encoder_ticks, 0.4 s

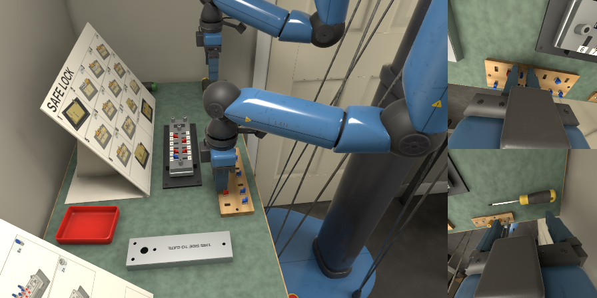R joints 24 -12 119 0 -107 -24, 329 -326 114, 0 0 -100, 0 -100 0, 94. L joints -26 -9 102 0 -93 26, 351 85 34, 0 0 -100, 0 -100 0, 20. Torso joints 828. Base. Camera 419 570 575, -11 -74 -67, -99 13 2
2320,1907,3407,2048,830,1776,94,1753,1949,3205,2046,991,2342,20,828,0,0,2048

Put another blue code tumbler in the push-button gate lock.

2320,1907,3407,2048,830,1776,94,1754,1949,3205,2046,990,2340,0,828,0,0,2048
